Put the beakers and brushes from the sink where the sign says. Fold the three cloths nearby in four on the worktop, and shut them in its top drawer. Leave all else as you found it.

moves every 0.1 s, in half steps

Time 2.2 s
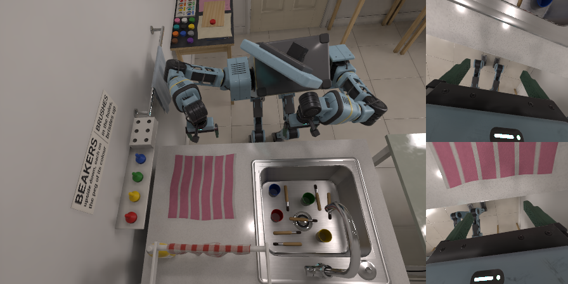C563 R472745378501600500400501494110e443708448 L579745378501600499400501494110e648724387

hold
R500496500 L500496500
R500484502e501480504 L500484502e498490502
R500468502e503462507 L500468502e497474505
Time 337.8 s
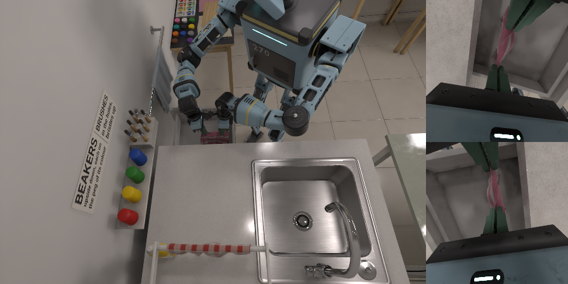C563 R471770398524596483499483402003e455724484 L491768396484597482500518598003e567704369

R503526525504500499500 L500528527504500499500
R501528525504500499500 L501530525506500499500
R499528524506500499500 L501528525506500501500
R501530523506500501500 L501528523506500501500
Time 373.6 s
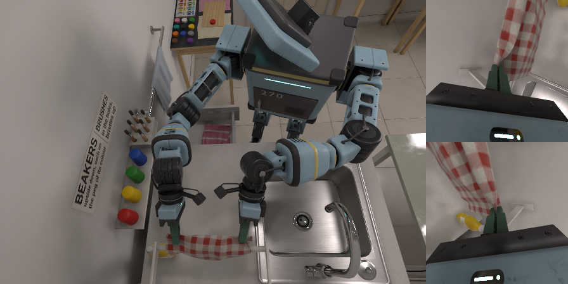C563 R463686262499564423499423436003e462684373 L509681263478563425500577564002e594662324

hold
hold
hold
R501494506500500500504 L501496506500500500497
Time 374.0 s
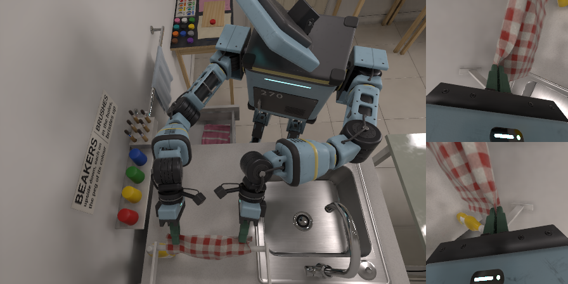C563 R463686262499564424499423436003e462684373 L509681263478563425500577564002e594662324

R501490515 L501490515
R501484523 L502482521
R502482527 L500480527500500500504
R500480529e476496517 L500480529
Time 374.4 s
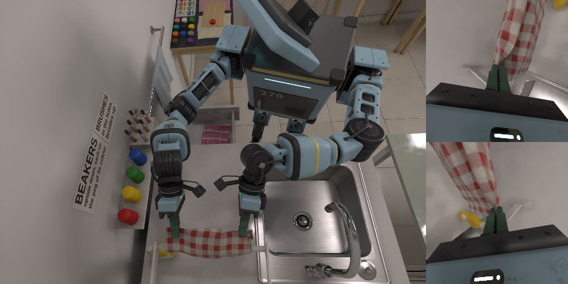C563 R463682267499564423499423436003e459685376 L509677268478563425500577564002e595660325

R502480529e478494518 L500480529
R502480531 L502480529
R502478529 L502476529500500498500
R502482529 L504482529
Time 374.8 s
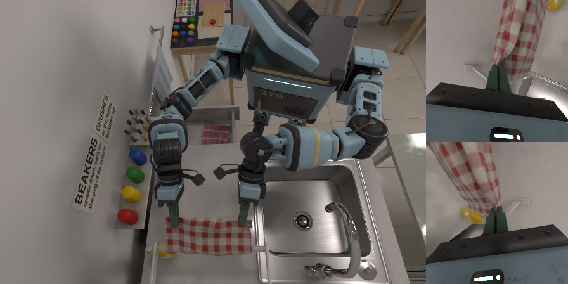C563 R463678272499564423499423436003e455684379 L509674273479563425501577564002e596657325

R502482531 L504484531500502500500
R505484536500502500500 L507486536500506500500e521482498
R508490539500506500500 L510488539500510498500
R510492541500508500500 L512488541500510498500
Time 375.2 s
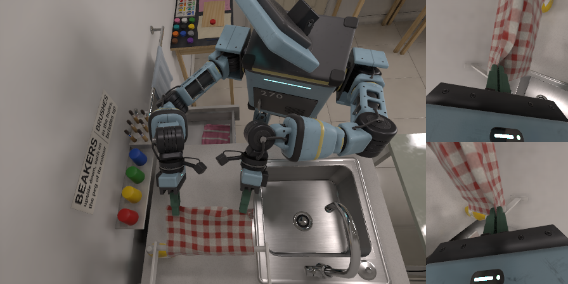C563 R464675281497564423497423436003e450685383 L511670282475563426505577564002e599654325

R509492543500508500500 L512488541500510498500
R509494543502508500500 L512492541500510498500
R509496543502508498500 L510492539500510498500
R509494543500508498500 L507492532500508498500
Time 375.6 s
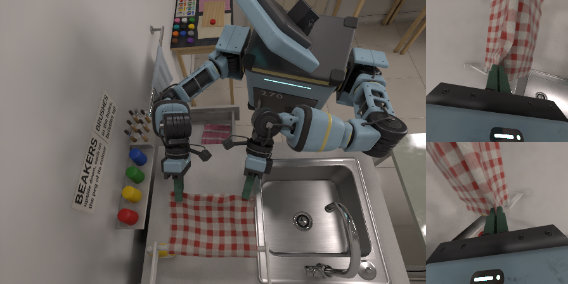C563 R466673290492564424493423436003e447686387 L513668291471563428510577563002e604652324

R509496543500508500500 L505494524500506498500
R509496543500508500500 L503498513
R508496540502510500500
R507496532502508500500 L500500500
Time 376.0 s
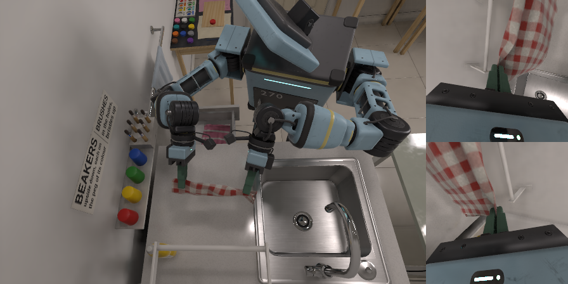C563 R468672299487564424489423437003e444687390 L514668293470563429512577563002e605652324

R507496524
R503498513500502500500
hold
hold
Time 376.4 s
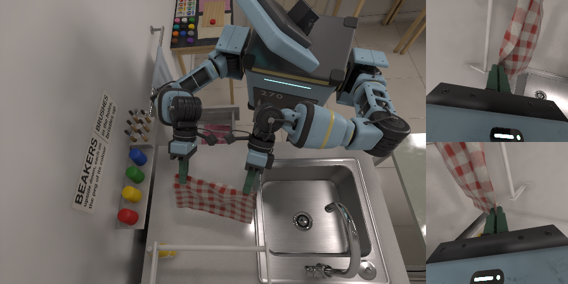C563 R468671302486564425488423437003e443686391 L514668293470564429512576563002e605652324

hold
hold
hold
hold
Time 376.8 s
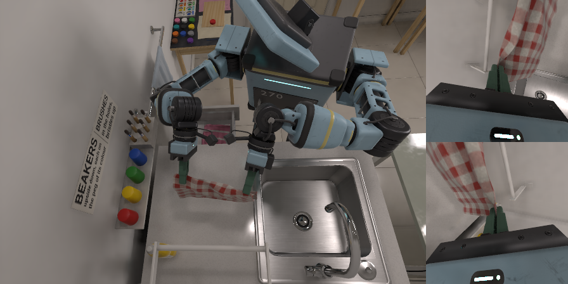C563 R468671302486564425488423437003e443686391 L514668293470563429512577563002e605652324

hold
hold
hold
hold
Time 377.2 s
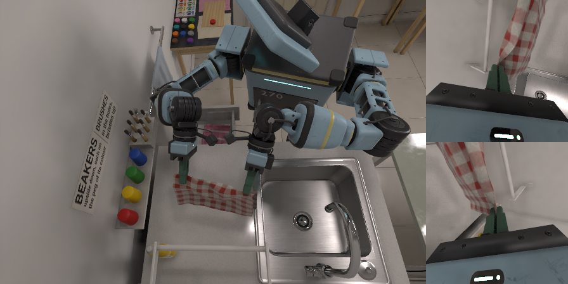C563 R468671302486564425488423437003e443686391 L514668293470563429512577563002e605652324

hold
hold
hold
hold
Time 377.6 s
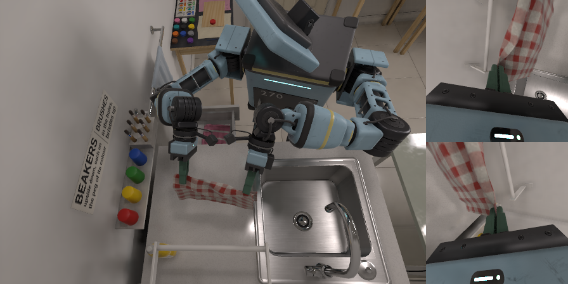C563 R468671302486564425488423437003e443686391 L514668293470563429512577563002e605652324

hold
hold
hold
hold
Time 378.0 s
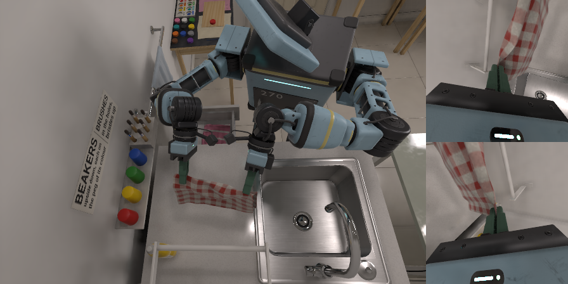C563 R468671302486564425488423437003e443686391 L514668293470563429512577563002e605652324

hold
hold
hold
hold
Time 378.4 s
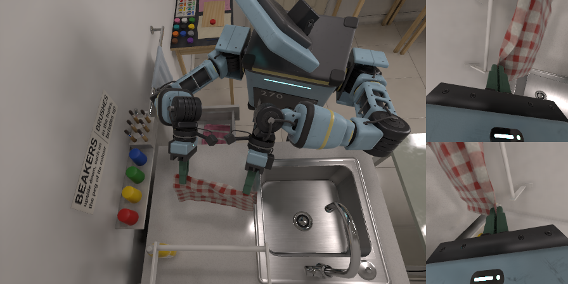C563 R468671302486564425488423437003e443686391 L514668293470563429512577563002e605652324

hold
hold
hold
hold
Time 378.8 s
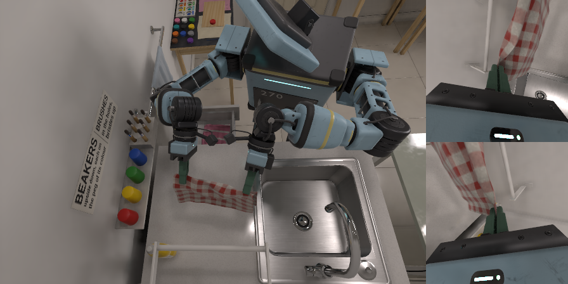C563 R468671302486564425488423437003e443686391 L514668293470563429512577563002e605652324

hold
hold
hold
hold
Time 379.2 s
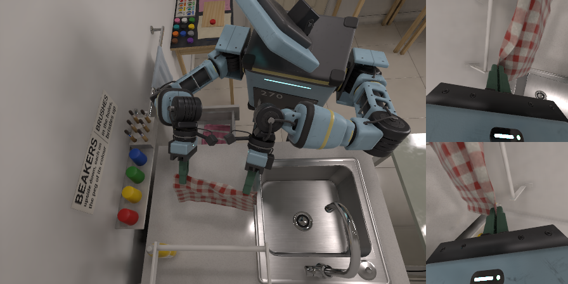C563 R468671302486564425488423437003e443686391 L514668293470563429512577563002e605652324

hold
hold
hold
hold
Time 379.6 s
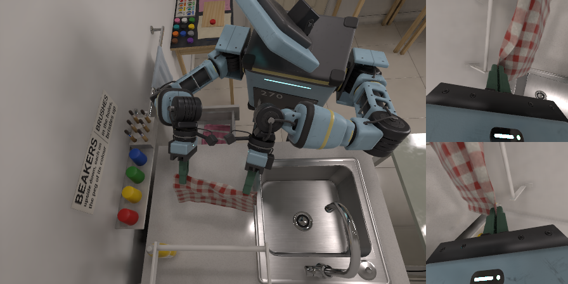C563 R468671302486564425488423437003e443686391 L514668293470563429512577563002e605652324

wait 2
R500502502500500498500 L500502500
R501514504503502495500 L498514498503504497500
R503530507508506491500 L497530493508506493500
R506548509511508488500 L499550487512510490500
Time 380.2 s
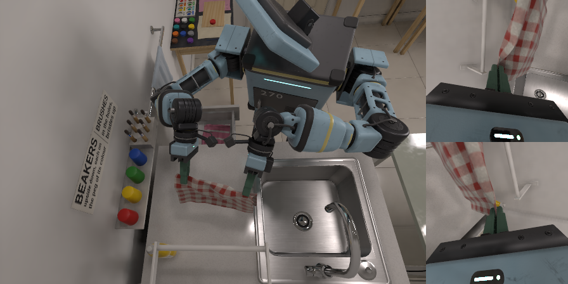C563 R469676303487567427483426435003e443688392 L513672292470567432516574566002e605653323

R510560512514510484500 L497564485515512487500
R509566514516512483500 L497570483517512485500e498528491
R509568516518512483500 L497570485517514485500
R509568516518512483500 L497568487515514485500
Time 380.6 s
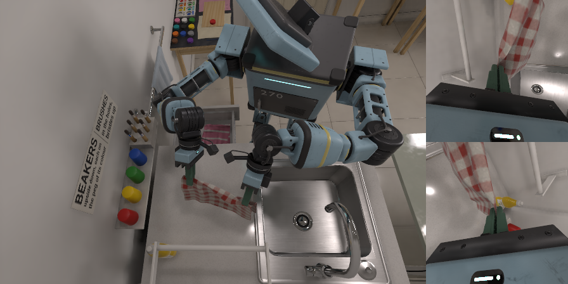C563 R471690306490577437469437429003e443693392 L513687289471578444530563572002e605659321

R509568516516512483500 L497570487515514485500
R508552512513508486500 L498554489513510488500
R504536509510506490500 L500538492510508492500
R503518505 L501520496505504495500
